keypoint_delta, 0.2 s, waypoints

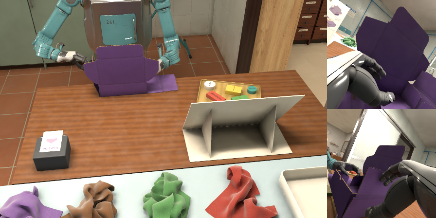R -384 920 1457, 74 67 -4, 55 -64 -53, 66, tips 15 6 124, 22 88 125, 4 87 125. L -124 946 1446, -95 19 -24, -20 21 96, 41, tips 15 -19 124, 21 -75 125, 4 -75 125. Base. Camera 1866, 0 63 77, 100 0 0

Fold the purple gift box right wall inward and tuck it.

R523494487484510496504500517t500500500i500502500m500500500 L499512501499500507501496496t487506498i500500500m500501500
